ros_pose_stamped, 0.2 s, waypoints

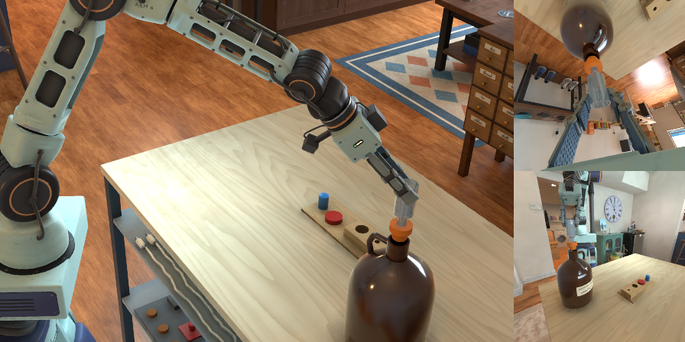R 695 2 376, 65 -1 -76, 0 100 -2, 36. Camera 376 -1097 1138, 5 83 -55, 100 -4 2
pose: {position: {x: 0.6946, y: 0.0018, z: 0.3755}, orientation: {x: -0.005, y: 0.939, z: -0.008, w: 0.343}}
gripper: {position: 0.0365}

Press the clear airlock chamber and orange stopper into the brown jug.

pose: {position: {x: 0.6943, y: 0.0012, z: 0.3659}, orientation: {x: -0.005, y: 0.939, z: -0.008, w: 0.344}}
gripper: {position: 0.0002}
